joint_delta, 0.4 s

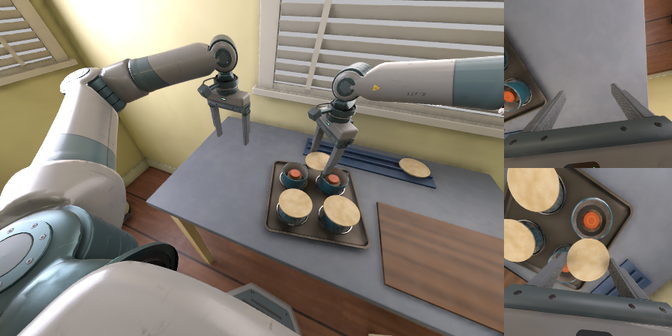R joints 109 11 -108 90 -72 76 -54, 607 14 90, 0 0 -100, 79 61 0, 91. L joints 94 57 -80 112 97 -101 56, 544 329 127, 0 0 -100, 0 100 0, 103. Torso joints 637. Base. Camera 127 38 502, 61 31 -73, 45 -89 0

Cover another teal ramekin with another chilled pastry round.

R506440511535504480591499 L500499500500500500501500 B500500500
